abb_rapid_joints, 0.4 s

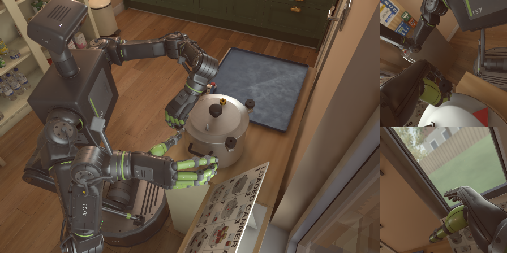R joints 48 56 13 121 59 -78 88, 477 -342 411, 69 68 -25, 72 -66 20, 96, tips 15 -12 123, 21 106 124, 4 106 125, -13 107 122, -28 104 102. L joints 95 5 -71 72 123 -94 -62, 393 -81 193, 0 0 -100, 74 68 0, 17, tips 15 -25 124, 15 -69 125, 7 -45 62, -10 -42 56, -22 -42 51. Torso joints 300. Base. Camera 525 -684 898, -10 64 -77, 99 10 -4
T_ROB_R: MoveAbsJ [47.9,55.7,12.6,120.5,59.4,-78.0,88.3], vmax, fine, tool0;
T_ROB_R: g_MoveTo 96.0;
T_ROB_R: Set_thumb [15.0,-12.0,123.1];
T_ROB_R: Set_index [21.1,105.7,124.2];
T_ROB_R: Set_middle [4.0,106.4,125.3];
T_ROB_R: Set_ring [-12.5,106.7,121.6];
T_ROB_R: Set_little [-28.2,104.4,102.2];
T_ROB_L: MoveAbsJ [94.9,5.0,-71.2,72.2,123.2,-94.2,-62.0], vmax, fine, tool0;
T_ROB_L: g_MoveTo 17.1;
T_ROB_L: Set_thumb [15.0,-25.1,124.0];
T_ROB_L: Set_index [14.5,-69.4,125.1];
T_ROB_L: Set_middle [6.7,-45.1,62.4];
T_ROB_L: Set_ring [-9.9,-42.4,56.0];
T_ROB_L: Set_little [-22.1,-42.1,51.1];
Set_torso [299.5];
Set_base [0.0,0.0,0.0];

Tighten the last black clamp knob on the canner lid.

T_ROB_R: MoveAbsJ [48.0,55.7,12.6,120.6,59.4,-78.0,88.4], vmax, fine, tool0;
T_ROB_R: Set_index [21.1,105.6,124.3];
T_ROB_R: Set_ring [-12.6,106.7,121.6];
T_ROB_L: MoveAbsJ [94.5,0.3,-70.6,65.6,124.3,-102.8,-73.5], vmax, fine, tool0;
T_ROB_L: g_MoveTo 2.4;
T_ROB_L: Set_thumb [16.1,-40.2,120.1];
T_ROB_L: Set_index [17.1,-53.3,121.3];
T_ROB_L: Set_ring [-10.0,-41.8,56.2];
T_ROB_L: Set_little [-21.6,-41.7,51.4];
